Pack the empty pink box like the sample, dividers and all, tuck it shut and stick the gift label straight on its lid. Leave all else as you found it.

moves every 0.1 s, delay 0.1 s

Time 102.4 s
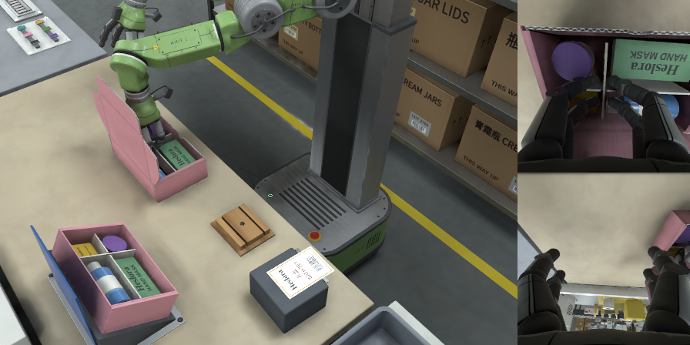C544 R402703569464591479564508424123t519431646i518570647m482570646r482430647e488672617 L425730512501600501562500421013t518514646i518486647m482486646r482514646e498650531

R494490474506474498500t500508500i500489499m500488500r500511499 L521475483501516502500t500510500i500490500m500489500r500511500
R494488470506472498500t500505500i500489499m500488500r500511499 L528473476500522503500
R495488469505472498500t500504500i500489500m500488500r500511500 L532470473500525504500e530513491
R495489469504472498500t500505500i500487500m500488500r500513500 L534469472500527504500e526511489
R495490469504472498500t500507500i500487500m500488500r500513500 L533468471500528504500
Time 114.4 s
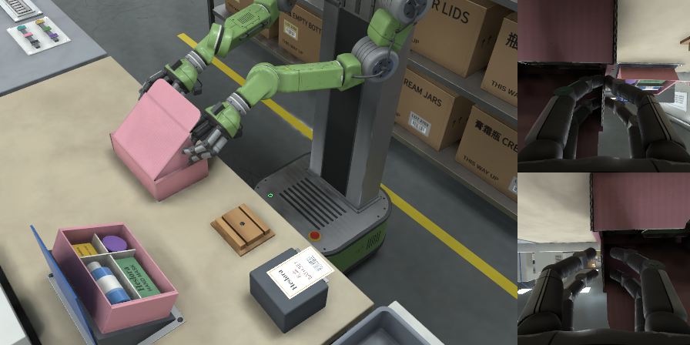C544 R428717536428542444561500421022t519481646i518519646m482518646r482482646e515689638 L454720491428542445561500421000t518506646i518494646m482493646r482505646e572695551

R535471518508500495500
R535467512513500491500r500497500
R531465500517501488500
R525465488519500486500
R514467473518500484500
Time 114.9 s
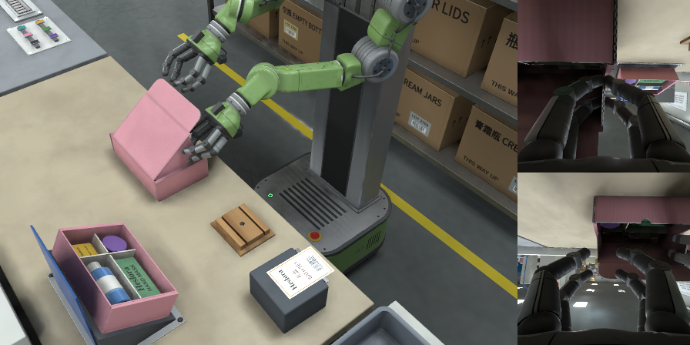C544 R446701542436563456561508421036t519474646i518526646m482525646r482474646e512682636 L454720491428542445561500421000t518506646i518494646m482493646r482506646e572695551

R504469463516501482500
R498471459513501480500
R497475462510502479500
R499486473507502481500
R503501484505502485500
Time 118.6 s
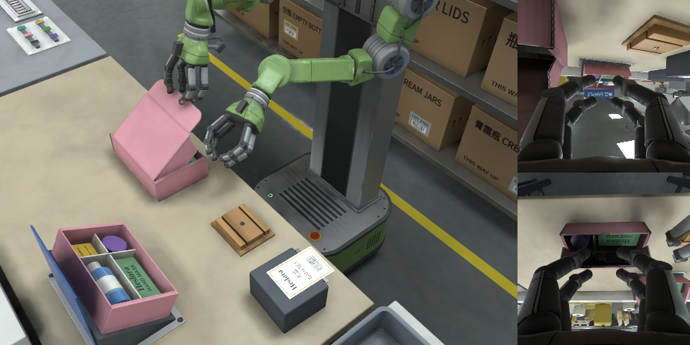C544 R450699521472594479562501421036t519474646i518526646m482527647r482474646e497667601 L474715480448543426582501443028t518522647i518479647m482479647r482521646e579694554

L475484469506509495500i500488500
L466483468509513494500
L459487473511514493500
L455495484513514493500
L451504494517512494500
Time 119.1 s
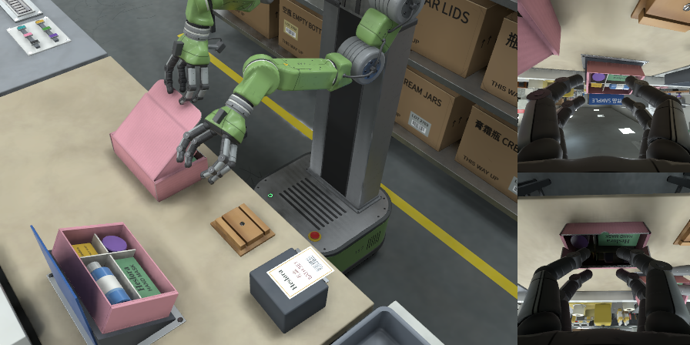C544 R450699521472594479562501421036t519474646i518526646m482527647r482474646e497667601 L460709464443557441572501431059t518538647i518462647m482463647r482537646e558691543

Rm500499499 L450510501520511494500
L449514505523510493500
L449516506525510492500
L455518505523509493500
L465521505520507494500
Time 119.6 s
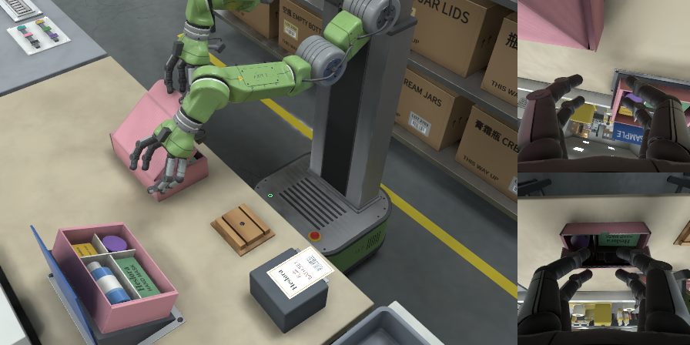C544 R450699521472594479562501421036t519474646i518526646m482526646r482474646e497667601 L432716464443579479558521421060t518538647i518462647m482462647r482538646e530676522

L479524506514504496500
L495527507507502498500
L505530508
L508528508
Rm500501500 L506520506
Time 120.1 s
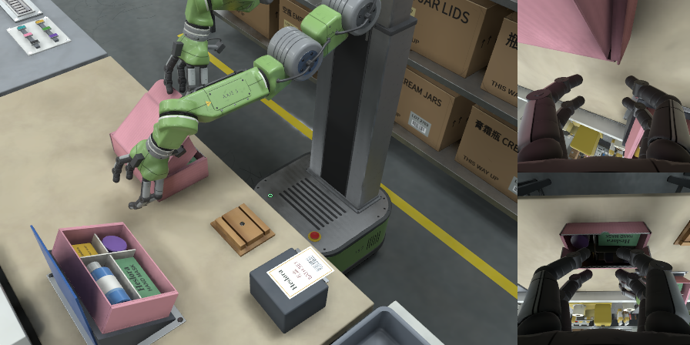C544 R450700521472594479562501421036t519474646i518526646m482525646r482474646e497667601 L422729467447585501554534423060t518538647i518462647m482462647r482538646e518666512

Rm500501501 L503509503
hold
hold
hold
L501499501
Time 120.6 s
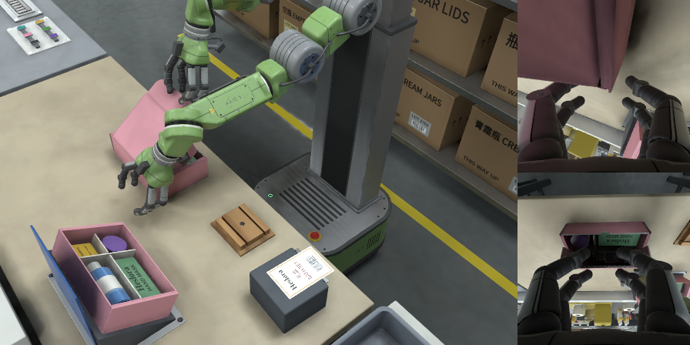C544 R450699521472594479562501421036t519474646i518526646m482526647r482474646e497667601 L424735468447585501554534423060t518538647i518462647m482462647r482538646e519668513

hold
L500499501
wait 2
L501499500
hold
R502501501 L501499501
R509509503500500499500 L503499503
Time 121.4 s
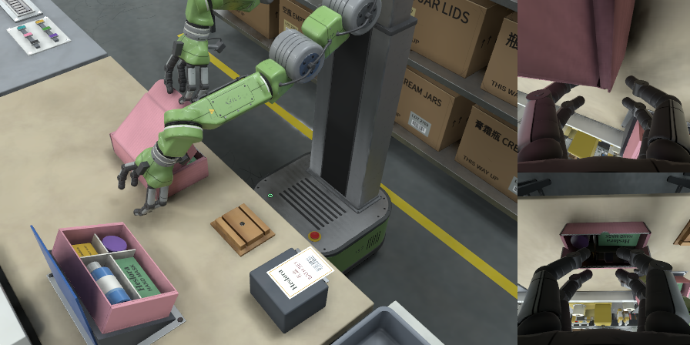C544 R450699521472594479562501421036t519474646i518526646m482526647r482474646e497667601 L424735468447585501554534423060t518538647i518462647m482462647r482538646e518668513

R517518505501500498500 L505498505
R521526504502500498500m500502500 L506499506
R522531502501500498500 L506499505
R520535500501500498500 L504499503
R517536499502500498500
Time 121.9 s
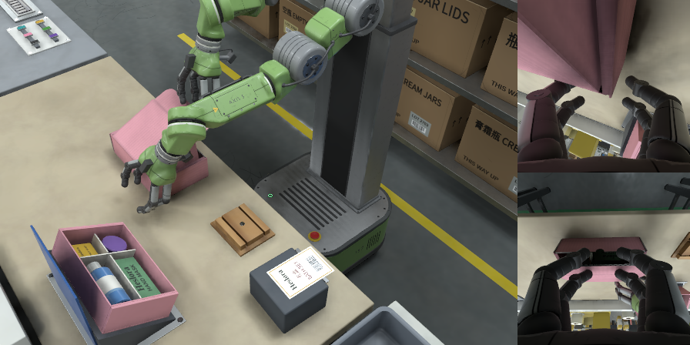C544 R459712522475595481561500421036t519474646i518526646m482525646r482474646e501672605 L426735470447585500554534423060t518538647i518462647m482462647r482538646e521670515

R513536497502500498500
R510536496501500498500m500503501
R507535498502499497500
R503531500502499496500
R500528501503500496500
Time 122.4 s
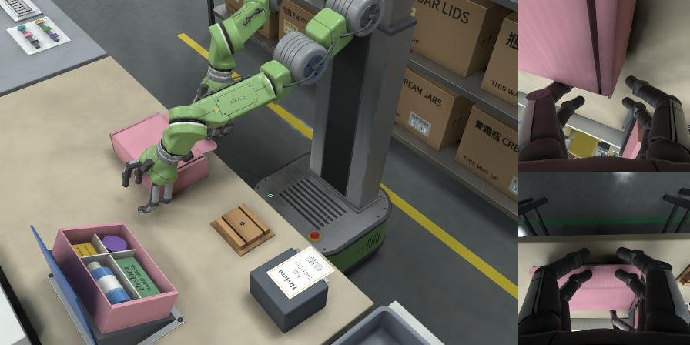C544 R464731521479597484562500421036t519474646i518526646m482525646r482474646e501676604 L426735470447585501554534423060t518538647i518462647m482462647r482538646e521670515

R498523501503500497500
R498513500r500500501
R499504500500500499500
Rr500500501
L501499502
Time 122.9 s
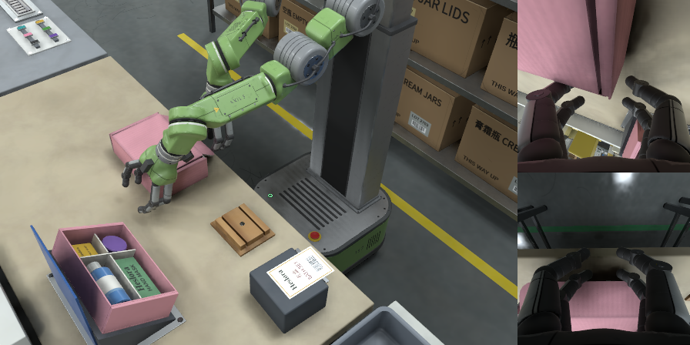C544 R464739521483598488562501421036t519474646i518526646m482528647r482474647e500677602 L426735470447585501554534423060t518538647i518462647m482462647r482538646e521670515

Rm500499500
hold
R498497499
R494493496501500499500m500499500
R489487492501500498500
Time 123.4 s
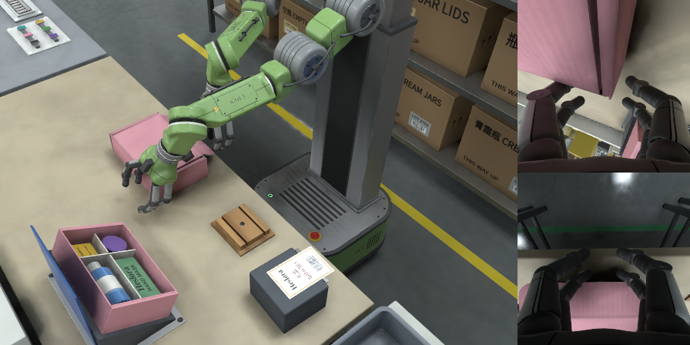C544 R464739521483598487562500421036t519474646i518526646m482527647r482474647e500677602 L426735470447585501554534423060t518538647i518462647m482462647r482538646e521670515

R485480489502500496500m500499499r500500499 L502500502500500500500
R483474488504500495500m500499499 Li500498500
R485471490503500496500r500501499
R487471491m500499500 L502500502
R486477490499500502500 Li500498500
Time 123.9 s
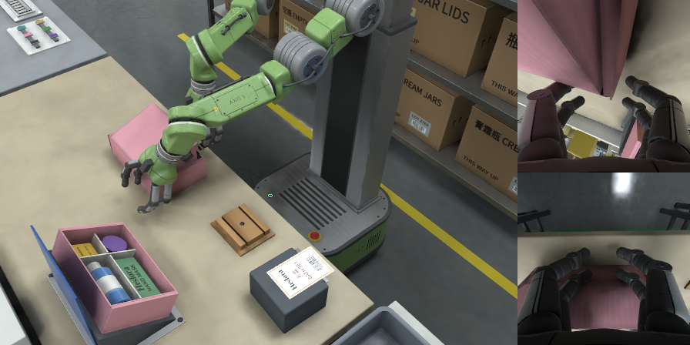C544 R458730516490599493562500421036t519474646i518526646m482526646r482474646e494670592 L426735470447585500555535424059t518538647i518463647m482462647r482538646e521670515

R483485488496500505500
R483492489495500506500r500501500 Li500498500
R487494491495500506500
R500490501497500504500
R515483512498500503500e510505515
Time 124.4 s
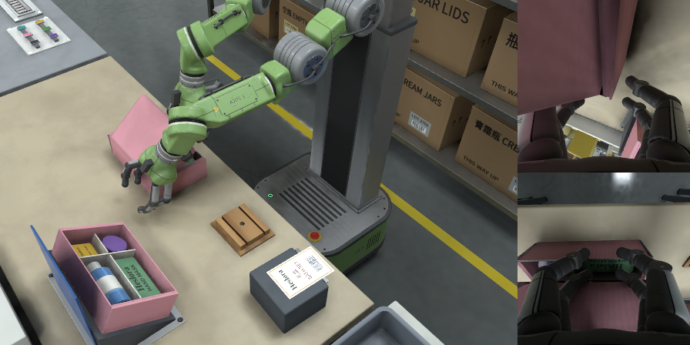C544 R451724510483598487562500421036t519474646i518526646m482526646r482474646e492668589 L426735470447585500555535424060t518538647i518462647m482462647r482538646e521670515

R523475519498500503500e514506520
R524471521498499503500t500497500i500503500m500502500r500498500e514503521
R518475517500493502500t500492500i500509500m500509500r500491500e509497515 Le499502500
R510483512503485502500t500489500i500512500m500513500r500488500
R505487509506480501500m500510500
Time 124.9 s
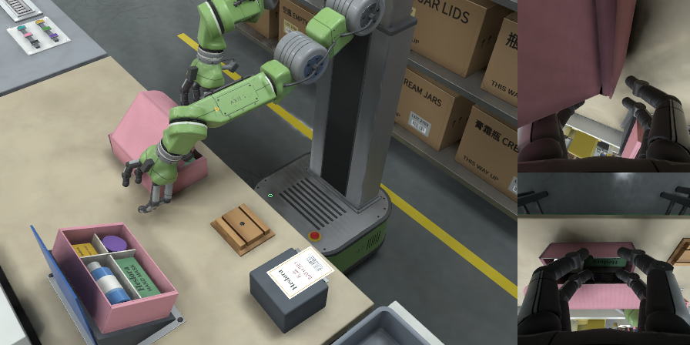C544 R460712518478596483565501424042t519470646i518529646m482528647r482472646e499670599 L426735470447585500554535424060t518538647i518462647m482462647r482538646e521671515

R503488508506478501500
R503490507506480501500
R502490506505482501500
R502490503505480501500
R500490501505478502500
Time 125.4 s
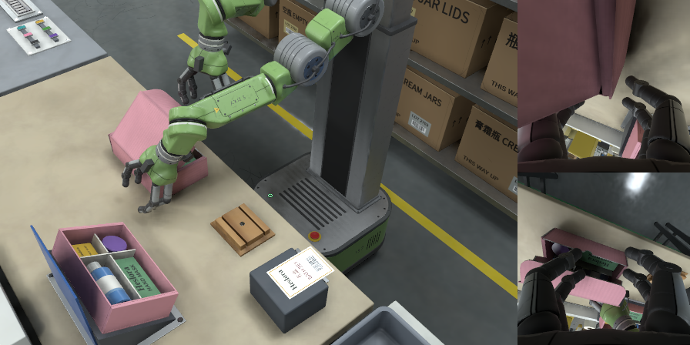C544 R462705522482597485590510457060t519462646i518538646m482538647r482462646e499667600 L426735470447585501554534423061t518538647i518461647m482462647r482538646e521671515

R497490496505477502500
R494491492505476502500
R489491488504476503500 Li500500499
R486491485504475504500
R484491484504474504500
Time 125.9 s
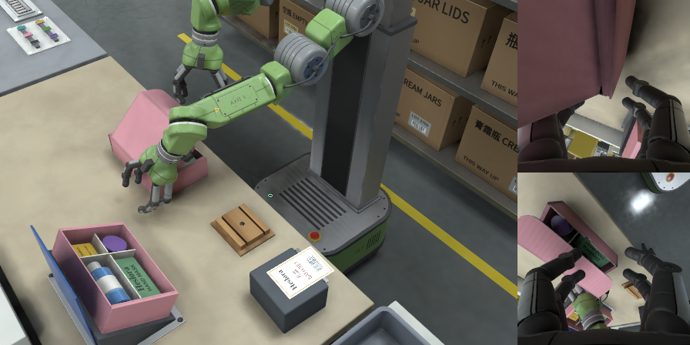C544 R458701517484598487599516501060t519462646i518538646m482538647r482462646e495664592 L426735470447585500554534423061t518538647i518461646m482462647r482538646e521671515

R483491484504474504500
R482491485504474504500 Li500500501
R481491485504473505500
R483492486503476504500
R487494489503482503500 Li500501500
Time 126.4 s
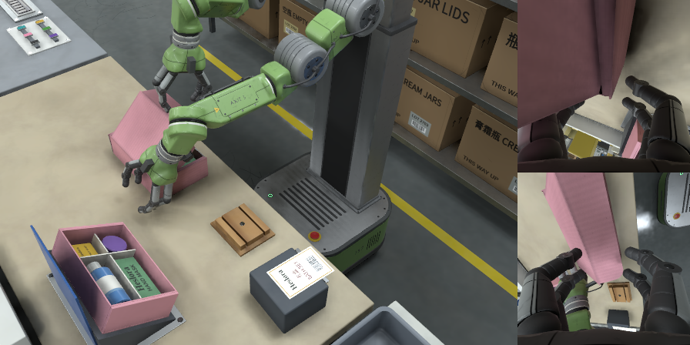C544 R448696508484598487584520550060t519462646i518538646m482538647r482462646e488660582 L426735470447585500554534423061t518538647i518461647m482462647r482538646e521671515

R493496495502490502500
hold
hold
R501499501499500500500
R501499501
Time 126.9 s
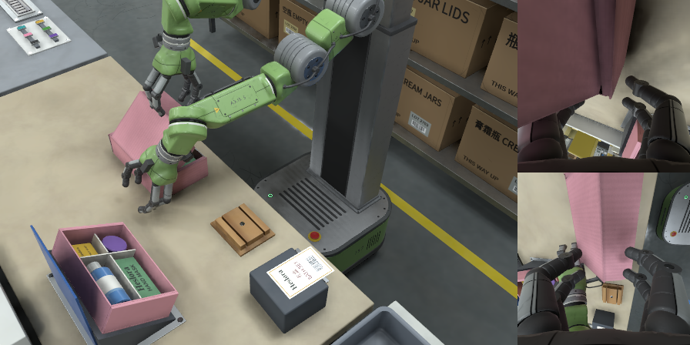C544 R445695505483598488577521560060t519462646i518538646m482538647r482462646e487659580 L426735470447585501554534423060t518538647i518462647m482462647r482538646e521671515

R500500502
R501509503
R502520504500499500500
R503526504499499500500
R504527505498500501500
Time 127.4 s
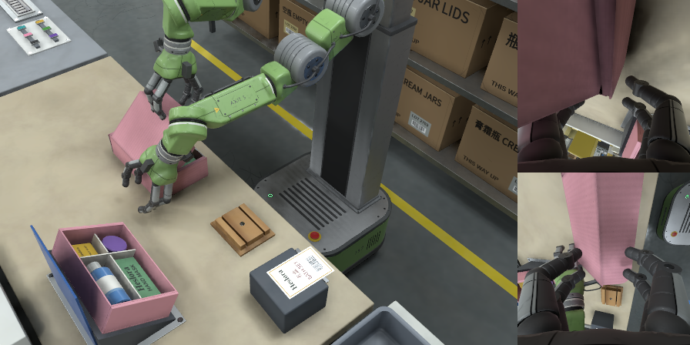C544 R446700506484598487577521561060t519462646i518538646m482538647r482462646e487662581 L426735470447585500554534423060t518538647i518462647m482462647r482538646e521671515

R504528504498500502500
R502528502498500502500
R496526498498500503500
R492523494497500504500
R491516494499500501500
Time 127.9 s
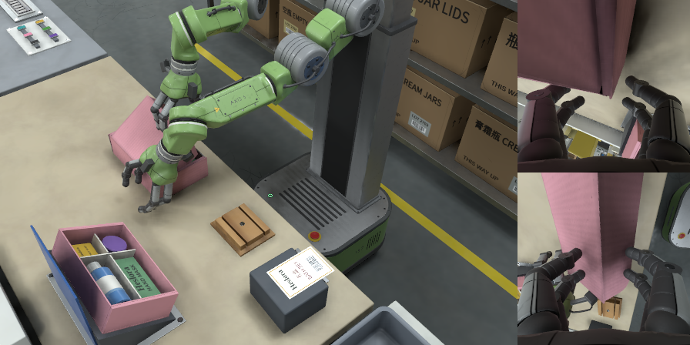C544 R445716506480597484576525560061t519462646i518539646m482539646r482462646e489671585 L426735470447585500554534423060t518538647i518462647m482462647r482538646e521671515

R493509495502500498500i500498500m500498500
R495503497502500498500m500497500
R498501500
Ri500496500m500496500
hold
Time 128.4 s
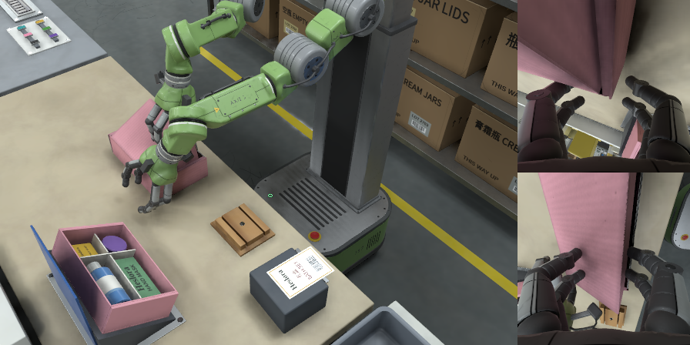C544 R443720504482597486576523561062t519462646i518540646m482540646r482462646e487670582 L426735470447585500554534424060t518538647i518462647m482462647r482538646e521671515

Rm500495500
R502503502499500501500i500496500
R503507503498500502500m500495500
R504508504i500496500
R504507504500500500500i500496500
